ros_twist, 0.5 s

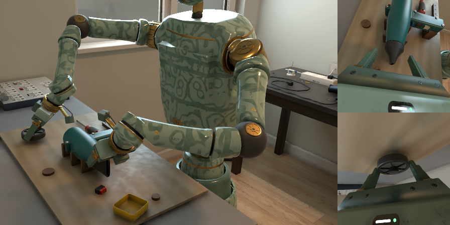R 612 -260 47, 44 -37 -82, 65 76 1, 82. L 522 114 85, 1 -70 -71, -100 0 0, 84. Base. Camera 926 902 586, -58 -72 -37, -79 61 4

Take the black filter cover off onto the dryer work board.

right_twist: {linear: {x: 0.000, y: -0.002, z: -0.026}, angular: {x: -0.01, y: 0.01, z: 0.01}}
right_gripper: {position: 0.072}
left_twist: {linear: {x: 0.000, y: 0.000, z: 0.000}, angular: {x: 0.00, y: 0.00, z: 0.00}}
left_gripper: {position: 0.084}
cmd_vel: {linear: {x: 0.000, y: 0.000}, angular: {z: 0.000}}
